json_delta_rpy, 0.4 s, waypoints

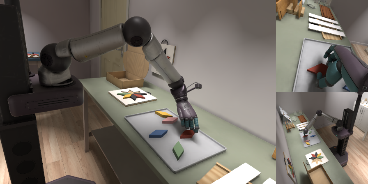R 571 -340 46, 24 -13 -96, -44 -90 1, 32, tips 16 14 108, 16 79 109, 6 43 74, -10 41 66, -22 39 60. Base. Camera -48 -748 465, 54 76 -35, 83 -55 8

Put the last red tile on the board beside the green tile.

{"arm": {"position": {"x": -6.7, "y": 3.3, "z": -34.6}, "rotation": {"roll": 0.0, "pitch": -0.2, "yaw": -0.3}, "thumb": {"thumb_x": -0.1, "thumb_y": 0.1, "thumb_z": 0.0}, "index": {"index_x": -0.3, "index_y": -0.1, "index_z": 0.0}, "middle": {"middle_x": 0.0, "middle_y": 0.0, "middle_z": 0.1}, "ring": {"ring_x": 0.0, "ring_y": 0.2, "ring_z": -0.1}, "little": {"little_x": 0.9, "little_y": 0.0, "little_z": -0.5}}}
